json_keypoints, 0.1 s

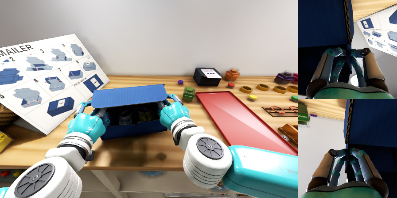R 440 -103 118, 98 10 -14, 1 79 61, 2, tips 0 -8 123, 8 0 124, 0 8 123, -9 0 123. L 432 108 118, 98 -10 -15, -1 79 -61, 8, tips 0 12 121, 10 0 120, 0 -9 120, -16 0 122. Base. Head -8 39. Camera 161 -12 359, 77 -11 -63, -14 -99 0
{"right": {"points": [321.7, -114.8, 135.2, 439.8, -111.5, 111.5, 440.0, -94.1, 125.0], "thumb": [0.0, -7.5, 122.7], "index": [7.8, 0.0, 124.1], "middle": [0.0, 8.0, 122.6], "ring": [-9.2, 0.0, 123.5]}, "left": {"points": [313.5, 120.2, 135.6, 431.5, 119.4, 109.6, 431.8, 97.5, 126.4], "thumb": [0.0, 12.4, 121.0], "index": [10.4, 0.0, 119.8], "middle": [0.0, -8.6, 119.6], "ring": [-15.8, 0.0, 121.5]}, "base": [0.0, 0.0, 0.000], "head": [-0.141, 0.681]}

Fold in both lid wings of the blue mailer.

{"right": {"points": [322.4, -113.4, 133.2, 440.3, -109.0, 109.2, 440.5, -93.0, 121.3], "thumb": [0.0, 0.6, 118.1], "index": [-9.2, -4.0, 113.1], "middle": [-2.0, 2.0, 119.7], "ring": [9.5, -3.0, 111.7]}, "left": {"points": [287.4, 125.5, 139.0, 405.1, 136.8, 103.4, 405.7, 90.3, 139.0], "thumb": [0.0, 28.3, 123.1], "index": [27.6, 0.0, 122.9], "middle": [0.0, -27.4, 123.2], "ring": [-28.0, 0.0, 123.0]}, "base": [0.1, 0.0, 0.000]}
